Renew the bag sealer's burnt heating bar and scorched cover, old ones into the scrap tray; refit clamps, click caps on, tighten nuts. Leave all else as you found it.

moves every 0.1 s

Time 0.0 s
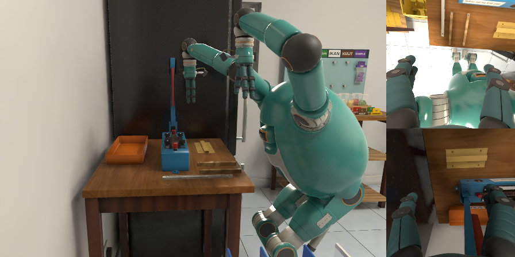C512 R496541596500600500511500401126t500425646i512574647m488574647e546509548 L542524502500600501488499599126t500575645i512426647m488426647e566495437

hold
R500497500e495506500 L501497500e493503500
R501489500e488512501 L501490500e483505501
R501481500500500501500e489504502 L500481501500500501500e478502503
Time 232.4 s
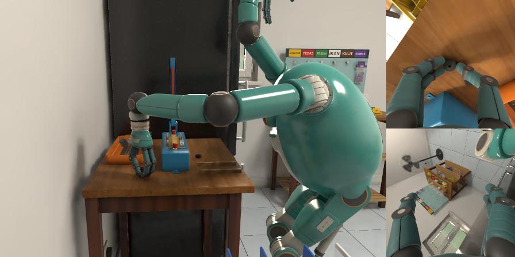C512 R596441604555571543427566483126t500425646i512574647m488574647e554471561 L457591487500600500424501564020t500519646i512482647m488482647e519531446

Lt500497499i500502499m500503499
Lt500492497i500506498m500507498
Lt500486494i500510496m500510496
Lt500485494m500511496
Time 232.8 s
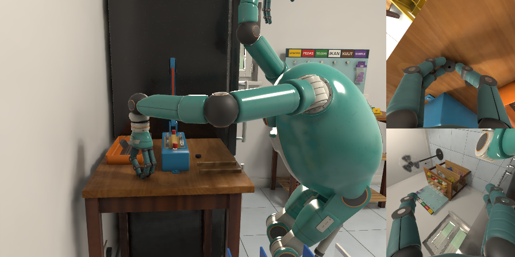C512 R596441604555571543427566483126t500425646i512574647m488574647e554471561 L457592487500600500424500564016t500517645i512483646m488483647e519532446

Li500511496m500512496
hold
hold
L500484500500491500500
L500467500500480500500
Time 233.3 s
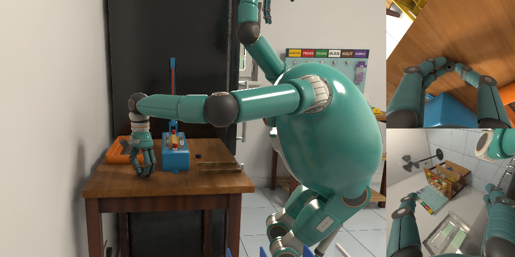C512 R596441604555571543427566483126t500425646i512574647m488574647e554471561 L457589487500600500420501561016t500516645i512484646m488484647e519531445

L499452500500472501500
L501447502500466500500
L505448512500461500500
L511458524500459500500
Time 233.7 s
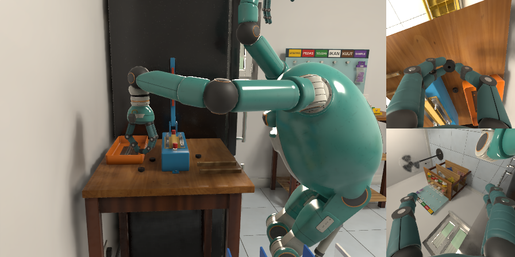C512 R596441604555571543427566483126t500425646i512574647m488574647e554471561 L458568489500600500401500516016t500516645i512484646m488484647e518522446

L518475539500460500500
L522491550500462500500
L524500554500463500500
L525500554500463500500
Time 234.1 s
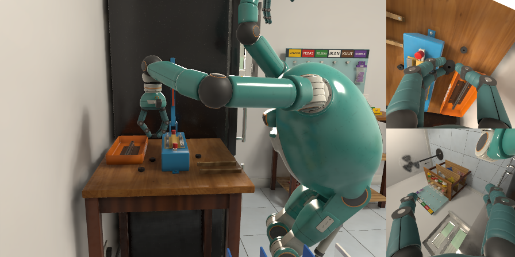C512 R596441604555571543427566483126t500425646i512574647m488574647e554471561 L466561508499600500408499460016t500516645i512484646m488484647e515520453

L525499554500463500500
L524499554500464500500e490492532
L524500554500464499500e492487533
L524499553501464500500e493490535
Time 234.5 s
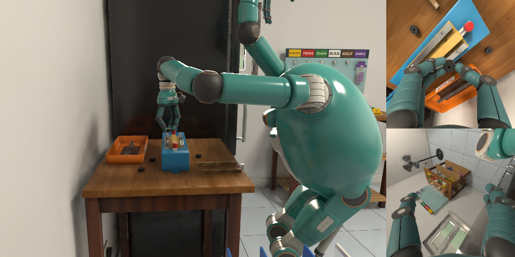C512 R596441604555571543427566483126t500425646i512574647m488574647e554471561 L477561532500600499441499419015t500516645i512484646m488484647e511517467

L523499549501466500500
L520500542500471500500
L514500531500478500500
L509499521501486500500
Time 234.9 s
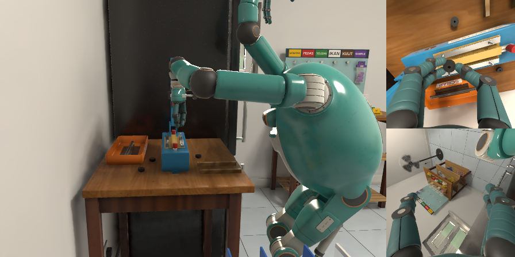C512 R596441604555571543427566483126t500425646i512574647m488574647e554471561 L485561550500600499480499402015t500516645i512484646m488484647e509516480

L505500511501492500500
hold
L500500501
hold
hold
